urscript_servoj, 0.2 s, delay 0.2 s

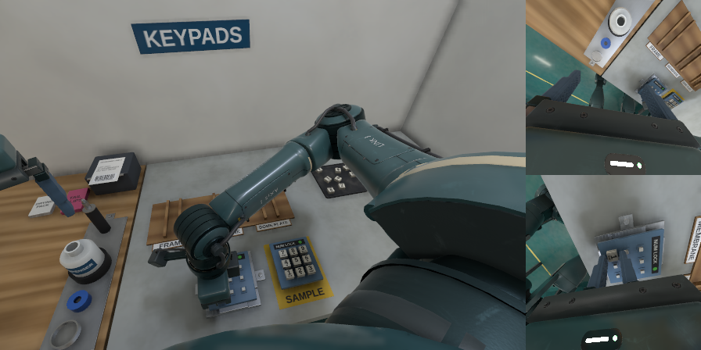R joints 74 37 -101 128 -113 82 29, 302 -106 50, 1 0 -100, 90 -43 1, 23. L joints 100 29 -85 97 -80 99 -111, 452 95 274, 0 0 -100, 0 -100 0, 110. Torso joints 386. Base. Head -39 42. Camera 95 -52 541, 58 -46 -67, -62 -78 0
servoj([1.3001, 0.6537, -1.7639, 2.2287, -1.9698, 1.4292, 0.5013]) # right
rq_move(202) # right
servoj([1.7430, 0.5093, -1.4765, 1.6860, -1.3988, 1.7289, -1.9437]) # left
rq_move(0) # left
set_torso([0.386])
set_base([0.000, 0.000, 0.0000])
set_head([-0.6744, 0.7336])

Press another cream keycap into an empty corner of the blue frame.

servoj([1.3273, 0.8211, -1.7338, 2.2747, -1.9289, 1.4248, 0.4719]) # right
rq_move(195) # right
servoj([1.7424, 0.5088, -1.4770, 1.6869, -1.3995, 1.7284, -1.9426]) # left
